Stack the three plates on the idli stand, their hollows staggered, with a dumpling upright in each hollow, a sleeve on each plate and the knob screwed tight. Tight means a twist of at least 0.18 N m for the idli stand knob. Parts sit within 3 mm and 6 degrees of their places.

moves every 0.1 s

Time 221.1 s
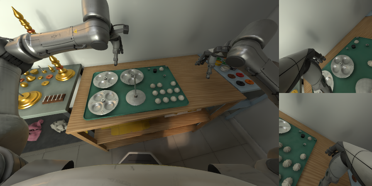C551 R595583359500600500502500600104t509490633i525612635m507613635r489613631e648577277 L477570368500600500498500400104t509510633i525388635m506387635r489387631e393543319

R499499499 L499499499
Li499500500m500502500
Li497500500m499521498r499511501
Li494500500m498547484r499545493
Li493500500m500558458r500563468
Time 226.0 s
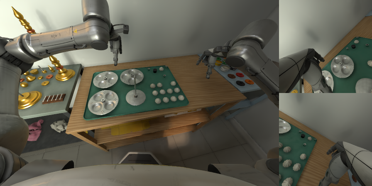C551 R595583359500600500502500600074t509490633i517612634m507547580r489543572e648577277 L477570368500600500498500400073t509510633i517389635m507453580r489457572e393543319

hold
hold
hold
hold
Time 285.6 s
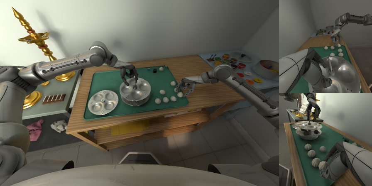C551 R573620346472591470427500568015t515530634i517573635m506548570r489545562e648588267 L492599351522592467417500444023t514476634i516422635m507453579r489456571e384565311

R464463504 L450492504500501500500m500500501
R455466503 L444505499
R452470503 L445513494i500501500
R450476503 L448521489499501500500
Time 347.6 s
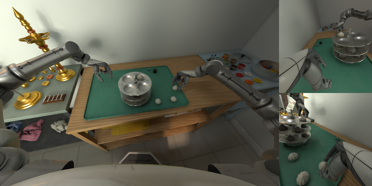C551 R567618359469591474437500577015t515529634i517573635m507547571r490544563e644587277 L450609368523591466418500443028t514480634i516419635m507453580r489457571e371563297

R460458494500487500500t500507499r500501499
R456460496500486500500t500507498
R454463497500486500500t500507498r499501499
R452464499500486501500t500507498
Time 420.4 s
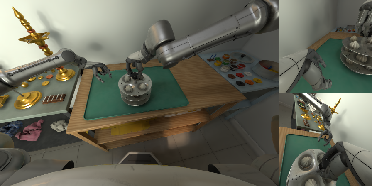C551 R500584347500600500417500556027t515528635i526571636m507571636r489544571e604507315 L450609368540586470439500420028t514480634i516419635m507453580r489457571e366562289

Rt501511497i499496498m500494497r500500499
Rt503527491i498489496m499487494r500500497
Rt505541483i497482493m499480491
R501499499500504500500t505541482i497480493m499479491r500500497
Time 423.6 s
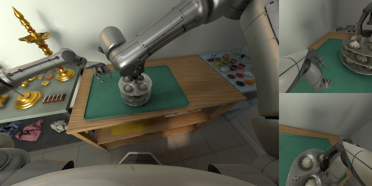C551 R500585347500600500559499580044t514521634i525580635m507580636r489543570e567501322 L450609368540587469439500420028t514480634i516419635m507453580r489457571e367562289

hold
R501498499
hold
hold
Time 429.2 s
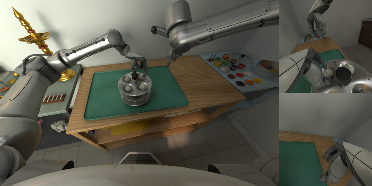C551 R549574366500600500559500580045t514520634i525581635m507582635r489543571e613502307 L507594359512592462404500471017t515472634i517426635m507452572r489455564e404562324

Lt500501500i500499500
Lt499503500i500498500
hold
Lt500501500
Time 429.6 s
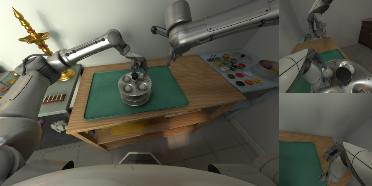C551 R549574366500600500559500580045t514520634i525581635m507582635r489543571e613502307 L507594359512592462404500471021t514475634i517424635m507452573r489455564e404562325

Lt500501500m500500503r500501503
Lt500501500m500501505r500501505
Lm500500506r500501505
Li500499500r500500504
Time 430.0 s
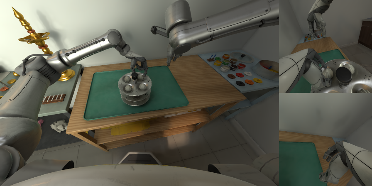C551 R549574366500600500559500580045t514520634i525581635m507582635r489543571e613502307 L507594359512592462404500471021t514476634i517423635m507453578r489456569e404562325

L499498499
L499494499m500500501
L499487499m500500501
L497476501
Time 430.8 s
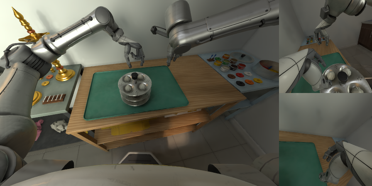C551 R549574366500600500559500580045t514520634i525581635m507582635r489543571e613502307 L499574361512592462404500470032t513482634i517416635m507453580r489457572e401552324

L463461498
L461466494
L462470492499501500500
L467476492
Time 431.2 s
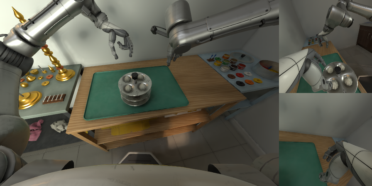C551 R549574366500600500559500580045t514520634i525581635m507582635r489543571e613502307 L484561359512592462404501471035t513485634i517414635m507453580r489457572e393545318

L473482494
L482488496
L490492497
L496496498
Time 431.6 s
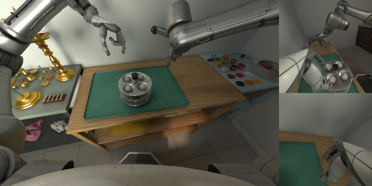C551 R550574366500600500559500580045t514520634i525581635m507582635r489543571e613502307 L477557358512591461404500471035t513485634i517414635m507453580r489457572e388543315

L499498498
hold
hold
hold
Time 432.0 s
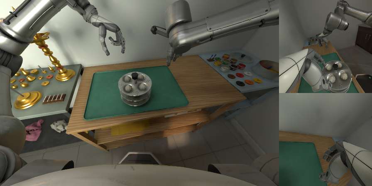C551 R549574366500600500559499580045t514520634i525581635m507582635r489543571e613502307 L477557357512591461404500471035t513485634i517414635m507453580r489457572e388542315

hold
hold
hold
hold
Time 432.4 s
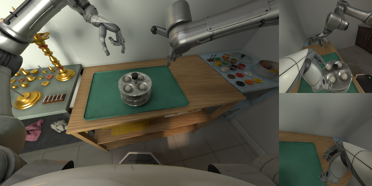C551 R549574366500600500559499580045t514520634i525581635m507582635r489543571e613502307 L477557357512591461404500471035t513485634i517414635m507453580r489457572e388542315

hold
hold
hold
hold
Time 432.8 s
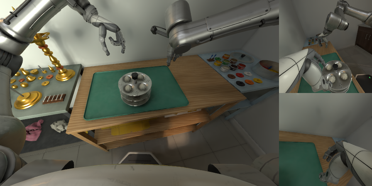C551 R549574366500600500559499580045t514520634i525581635m507582635r489543571e613502307 L477557357512591461404500471035t513485634i517414635m507453580r489457572e388542315

hold
hold
hold
hold
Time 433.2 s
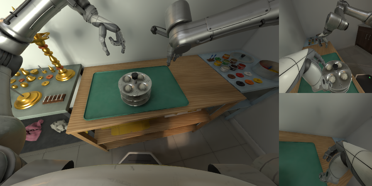C551 R549574366500600500559499580045t514520634i525581635m507582635r489543571e613502307 L477557357512591461404500471035t513485634i517414635m507453580r489457572e388542315

done
